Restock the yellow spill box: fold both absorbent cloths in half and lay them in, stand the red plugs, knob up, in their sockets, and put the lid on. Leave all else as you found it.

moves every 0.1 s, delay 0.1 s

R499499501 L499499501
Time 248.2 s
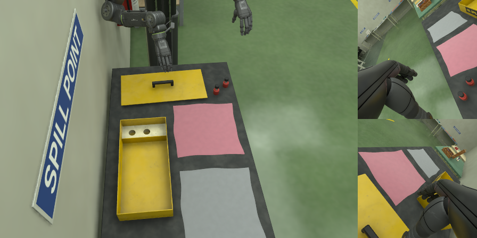C554 R489737507500600500535500406080t513490603i518589604m503590605r489590602l476588586e421712572 L572706534500600500464500593080t513510603i518411604m503410605r489410602l476412586e608653618

R499502501 L499502501
R499509501e501509499 L499509501e499510499
R500519501e501518500 L499518501e499519499
R500526501e501525500 L499526501e499526499
R500528501e501527500 L500528501e499528499
R499526501e501527499 L500526501e500527499
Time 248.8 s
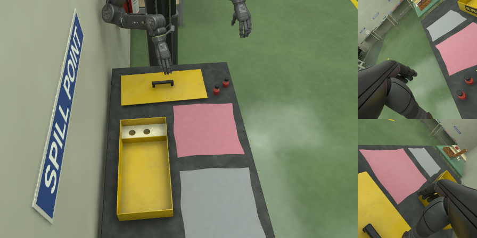C554 R489742508500600500535500406080t513490603i518589604m503590605r489590602l476588586e421717573 L572711534500600500464500593080t513510603i518411604m503410605r489410602l476412586e608658618

R499519501e501522498 L500519502e500522499
R499509501 L499509502
hold
hold
hold
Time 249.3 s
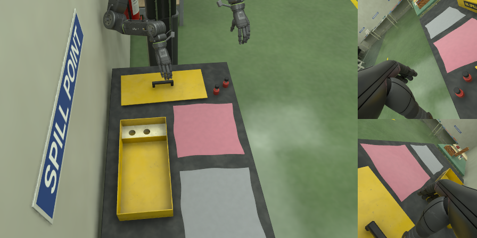C554 R489749507500600500535500406080t513490603i518589604m503590605r489590602l476588586e421725572 L572718534500600500464500593080t513510603i518411604m503410605r489410602l476412586e608666618

hold
B500501499
B500504496
B500508492
B500513488
B500518483
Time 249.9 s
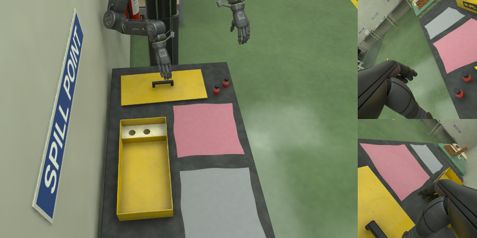C554 R488750508500600500534500406080t513490603i518589604m503590605r489590602l476588586e422725574 L572718534500600500465500594080t513510603i518411604m503410605r489410602l476412586e609666617

B500522479
B500526474
B501531470
B501536466
B501540462
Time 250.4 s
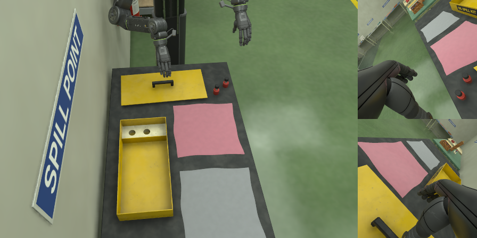C554 R488750512500600500526500404080t513490603i518589604m503590605r489590602l476588586e427725583 L574718531500600500473500596080t513510603i518411604m503410605r489410602l476412586e618666611

B501543458
B502547455
B502550452
B502554448
B502557445
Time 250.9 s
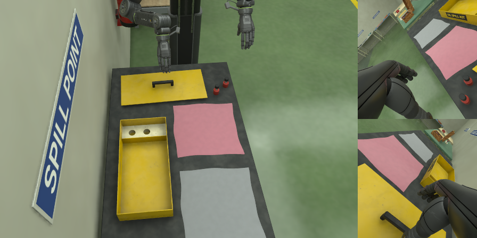C554 R490749520500600500511500401080t513490603i518589604m503590605r489590602l476588586e440725599 L577718525500600500489500599080t513510603i518411604m503410605r489410602l476412586e633666597

B503560442
B503562440
B503564438
B503566436
B504568434
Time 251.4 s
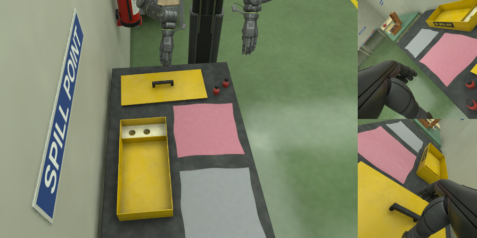C554 R493749530500600500489500401080t513490603i518589604m503590605r489590602l476588586e462725618 L579718516500600500510500599080t513510603i518411604m503410605r489410602l476412586e649666575

B504570433
B504571432
B504571431
B504571430
B504572430
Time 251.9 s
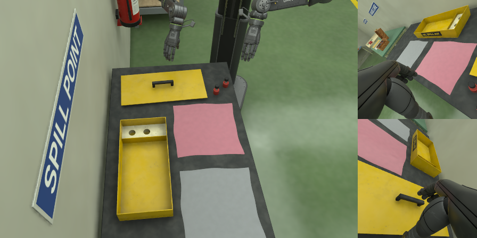C554 R499749540500600500465500406080t513490603i518589604m503590605r489590602l476588586e491725633 L579718506500600500535500594080t513510603i518411604m503410605r489410602l476412586e661666545

B504572431
B504572431
B503571432
B503570433
B504568434
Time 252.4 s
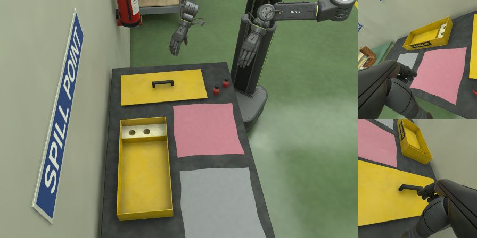C554 R509749549500600500440500420080t513490603i518589604m503590605r489590602l476588586e530725642 L576718494500600500559500581080t513510603i518411604m503410605r489410602l476412586e666666506

B504566435
B503564437
B503563440
B503560442
B502557445
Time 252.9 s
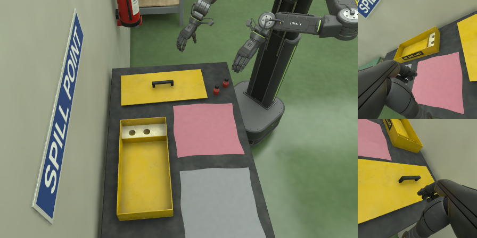C554 R517750554500600500425500434080t513490603i518589604m503590605r489590602l476588586e554725641 L572718486500600500575500566080t513510603i518411604m503410605r489410602l476412586e663666482

B502554448
B502551451
B502548454
B501544457
B501540461
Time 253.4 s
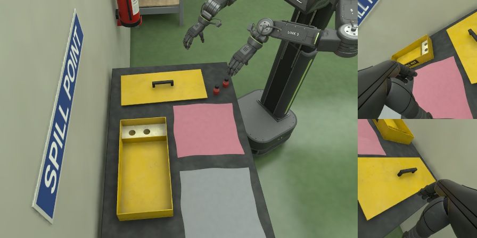C554 R527749557500600500413500451080t513490603i518589604m503590605r489590602l476588586e582725634 L566718479500600500587500550080t513510603i518411604m503410605r489410602l476412586e653666455

B501536465
B501532469
B500527474
B500523478
B500519482
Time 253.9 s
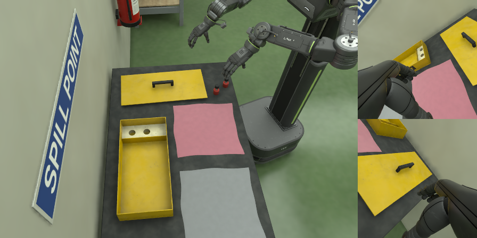C554 R532749558500600500408500460080t513490603i518589604m503590605r489590602l476588586e594725629 L563718476500600500592500540080t513510603i518411604m503410605r489410602l476412586e648666445

B500514486
B500509491
hold
B501503498
B504507498
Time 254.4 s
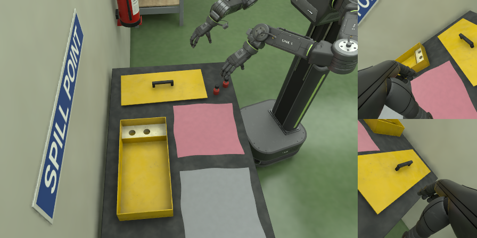C554 R534749558500600500406500465080t513490603i518589604m503590605r489590602l476588586e599725626 L561718475500600500593500536080t513510603i518411604m503410605r489410602l476412586e645666439

B507513497
B510519495
B514525493
B518531491
B521536490
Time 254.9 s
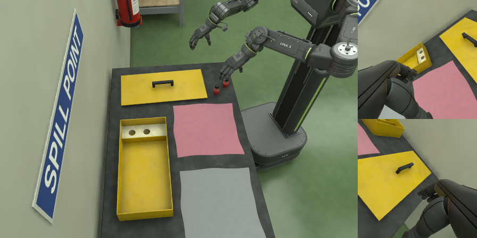C554 R533749553500600500406500466080t513490603i518589604m503590605r489590602l476588586e598725619 L558718469500600500594500534080t513510603i518411604m503410605r489410602l476412586e642666431

B523541488
B525545487
B528550485
B531554485
B533557484
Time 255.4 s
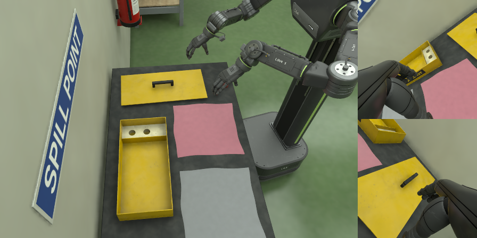C554 R528749534500600500405500470080t513490603i518589604m503590605r489590602l476588586e597725597 L550718449500600500595500530080t513510603i518411604m503410605r489410602l476412586e631666408

B534559483
B535562482
B536564482
B537564481
B537564481
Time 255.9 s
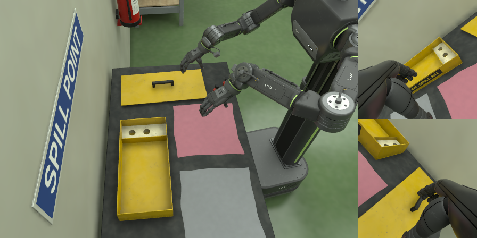C554 R520750507500600500403500476080t513490603i518589604m503590605r489590602l476588586e593725566 L537718421500600500597500524080t513510603i518411604m503410605r489410602l476412586e615666375

B537565481
B536564482
B536562482
B535560483
B533558483
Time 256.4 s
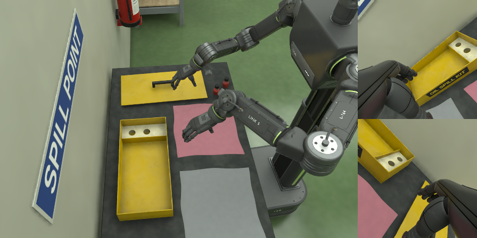C554 R509749476500600500401500484080t513490603i518589604m503590605r489590602l476588586e585725527 L519718389500600500599500517080t513510603i518411604m503410605r489410602l476412586e592666335

B531555484
B529551485
B526547487
B524542488
B521537489
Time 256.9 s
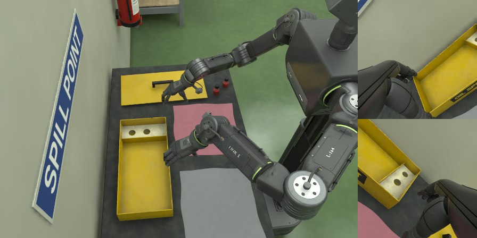C554 R500750456500600500401500489080t513490603i518589604m503590605r489590602l476588586e579725506 L505718369500600500599500512080t513510603i518411604m503410605r489410602l476412586e578666313

B518532491
B515527493
B512521494
B508515495
B504508497
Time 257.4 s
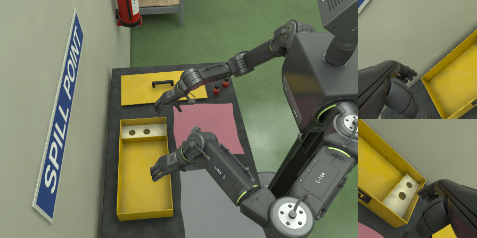C554 R493750443500600500400500492080t513490603i518589604m503590605r489590602l476588586e575725491 L496718356500600500600500508080t513510603i518411604m503410605r489410602l476412586e567666298

hold
hold
hold
hold
hold
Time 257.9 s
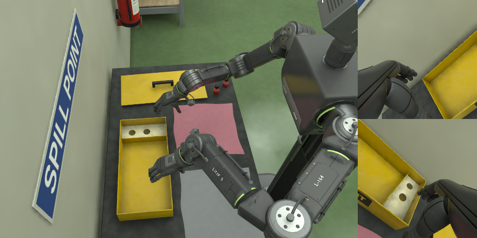C554 R493749443500600500400500493080t513490603i518589604m503590605r489590602l476588586e574725489 L495718355500600500600500508080t513510603i518411604m503410605r489410602l476412586e565666297

hold
hold
hold
R504500504 L504503507
R507502507 L508509515
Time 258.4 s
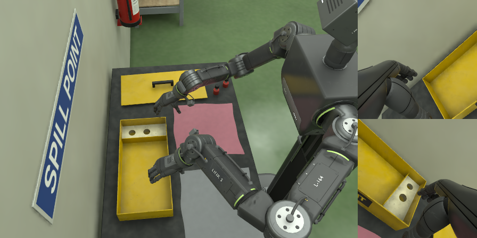C554 R493750442500600500400500492080t513490603i518589604m503590605r489590602l476588586e574725489 L495718355500600500600500508080t513510603i518411604m503410605r489410602l476412586e565666297

R513505513 L513518528
R518507519 L519526540
R522509524 L523531550e476512527
R524510526 L525534555e471503534
R525510527500501501500 L526535557500501501500e468497541
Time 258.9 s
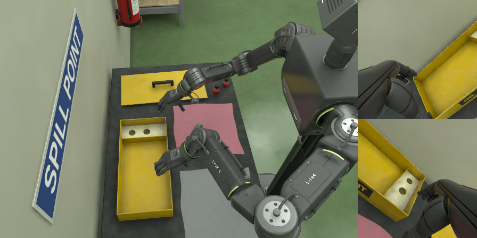C554 R498752448500600500400500493080t513490603i518589604m503590605r489590602l476588586e580725494 L500726367500600500600500508080t513510603i518411604m503410605r489410602l476412586e560670302

R525510527 L526536556e466492550
R525510526 L526537555e468496555
R525510526 L526536555e471500559
R525510526 L526536555e475504564
R525510526 L526536555e481511563
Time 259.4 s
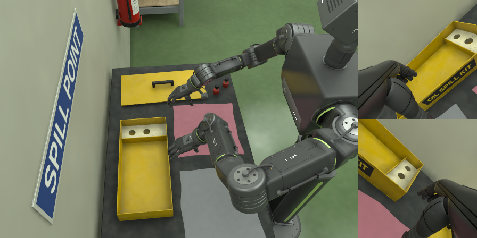C554 R508756459499600500400499493080t513490603i518589604m503590605r489590602l476588586e592723505 L510742390500600500600500507080t513510603i518411604m503410605r489410602l476412586e546669323

R525510526 L526535555500501501500e487519563
R525511526 L527536554e494529559
R527515523 L529537549e500534553
R530520520 L531540543e507541545
R535530514500501500500 L536544530e513547532
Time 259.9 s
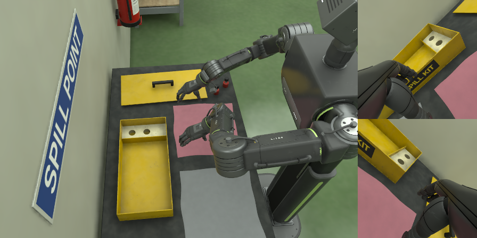C554 R518761470499600500400499493080t513490603i518589604m503590605r489590602l476588586e605717514 L521757414499600499600501507080t513510603i518411604m503410605r489410602l476412586e541677349

R539539510 L540547519e518551521
R539543505 L539546509
R534541503 L534543504
R524533501 L524533502
R514523500 L514522501e512522502
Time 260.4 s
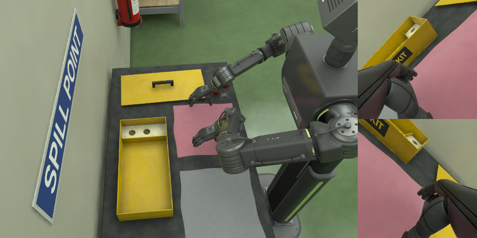C554 R534778475499600499400499494080t513490603i518589604m503590605r489590602l476588586e621716513 L537778423499600499600501507080t513510603i518411604m503410605r489410602l476412586e549699360

L507512500
R503505499
hold
hold
hold
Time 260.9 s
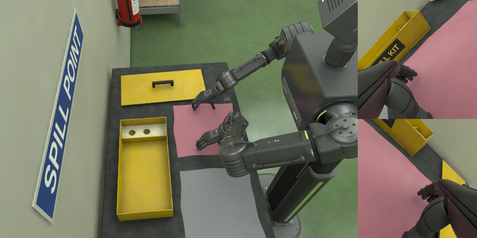C554 R536783475499600500400499494080t513490603i518589604m503590605r489590602l476588586e622716512 L539783423499600500600501507080t513510603i518411604m503410605r489410602l476412586e551702359

hold
hold
R501498499 L501499499
L502499498
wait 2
L501499499
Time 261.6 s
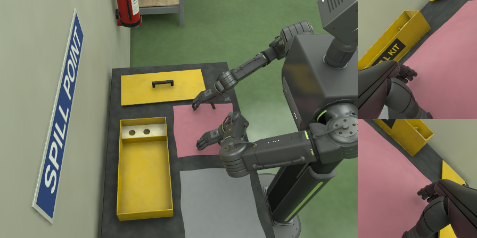C554 R536782475499600500400499494080t513490603i518589604m503590605r489590602l476588586e622716512 L539782423499600500600501506080t513510603i518411604m503410605r489410602l476412586e551702359

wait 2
R501505498 L500505499
R500510498500499501500 L499510499501501500500
R500511498 L499511499e507512498
R501509499 L500509499e507512496
R501506499 L501506499e507512496
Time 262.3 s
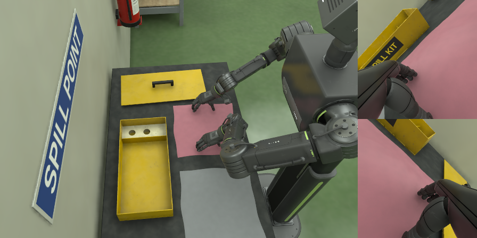C554 R536785475499600500400499493080t513490603i518589604m503590605r489590602l476588586e622717511 L539785423499600500600501506080t513510603i518411604m503410605r489410602l476412586e552704359

L501504499e506510496
L501503499500500500500e505507497
hold
L500503499
hold
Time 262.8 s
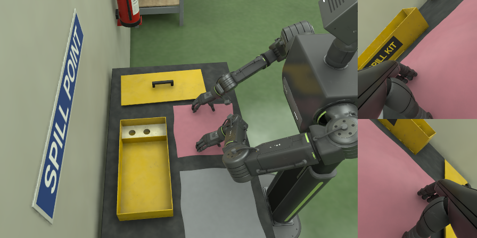C554 R536786475498600500400498493080t512489603i518589604m503590605r489590602l476588586e622718511 L539786423498600500600502506080t513510603i518411604m503410605r489410602l476412586e554707357

hold
Rt500505501i500495501m500494500r500495500l500497502 Lt500496501i500505501m500506501r500505500l500503502
hold
R501503500i500494500r500495500l500497502 Li500506500r500505500l500503502
R501502500t500510501i500494500m500493500r500495500l500496502 L501502499t500491501i500506500m500507500r500505500l500504502
Ri500494501m500493501r500495500 Lt500490502i500506501r500505500
Rt500506502i500493501r500495500l500497502 Li500507501m500502501r500505500l500503502
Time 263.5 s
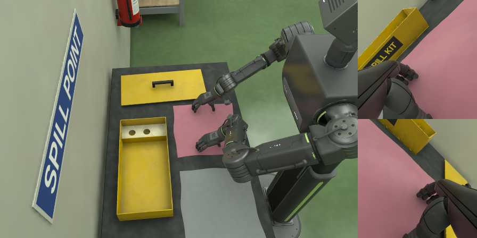C554 R536786475498600500400498493080t512490603i518582605m503588604r490583602l476584588e622718511 L539786423498600500600502506080t512511603i518418605m503411604r490417602l476416588e554707357

Ri500494500m500493501r500495500 Lt500496501r500505500
Ri500496500r500495500l501497501 L500503498i500505500r500505500l501503501
Ri500496500r500495500l501495502 Li500504500r500505500l500505502
Rt500502500i500495500m500494500r500495500l500494501 Li500505500r500505500l500506501
Rr500495500l500495501 L500502499i500505500r500505500l500505501
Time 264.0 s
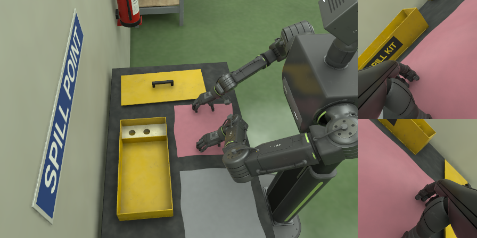C554 R536786475499600500400499493074t512492604i518576605m503584605r490575602l477577591e622718511 L539786423498600500600502505078t512508603i518423605m503413605r490425602l477423591e554707357

Ri500495500r500495500l500495500 Li500505500r500505500l500505500
Ri500495500m500494501r500495500l500495500 L500503499i500506500r500505500l500505500
Ri500495500r500495500 Li500506500r500505500
Ri500495500r500495500l500496500 Lr500505500l500504500
Ri500495500r500495500l500496500 Li500506500r500505500l500504500
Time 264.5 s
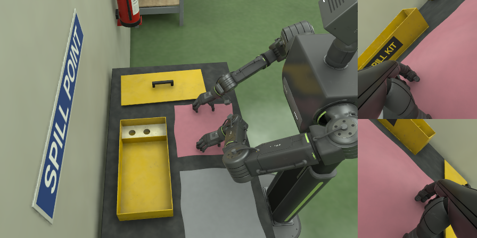C554 R535786475498600500400498493072t512492603i518571605m503581605r490567602l477568592e622718511 L539786423498600500600502506076t512509603i518427605m503414605r490433602l477432592e554707357

Ri500495500r500495500l500496500 Lr500505500l500504500
Ri500495500r500495500l500496500 Li500506500r500505500l500504500
Ri500495500m500499500r500495500l500496500 L501502498r500505500l500504500
Ri500495500r500495500l500496500 Lr500505500l500505500
Rr500495500l500496500 Lr500505500l500505500
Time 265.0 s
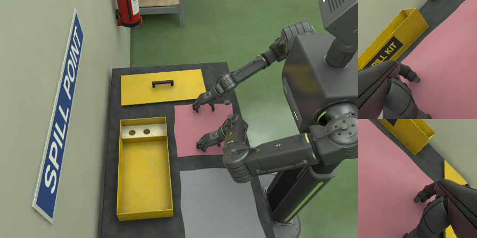C554 R535786475498600500400498493071t512491603i518569605m503581605r490559602l477561592e622718511 L539786423498600500600502506075t512509603i518429605m503414605r490441602l477439592e554707357

Rr500495500l500495500 L500503499i500505500r500505500l500505500
Rr500495500l500495500 Lr500505500l500505500
Ri500498500r500495500l500495500 Lt500495501i500501500m500501500r500499501l499499501
Rt500510502i500497500m500498500r500516500l500515500 Lt501489502i500503500m500502500r500481500l500481500
Rt501515502i500494499m500497500 Lt501484503i500506500m500503501
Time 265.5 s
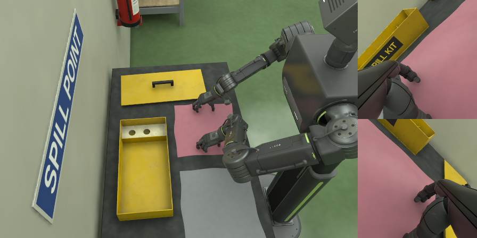C554 R535786475498600499400498493071t512492603i518569605m503581605r490552602l477555592e622718511 L539786423498600500600502506074t512508603i518429605m503414605r490445603l476443593e554707357

Rt501520502i500492499m500495500 Lt501481503i500508500m500505501
Lt501482502
Rt501517501i500494500m500494500r500500499l500499500 L500503498
Rt501517501i500496500r500498500 L499503498t501485501i500504500l500501500
Ri500497500m500494500r500497500l500497500 Lt501486500i500505499m500505500r500501500
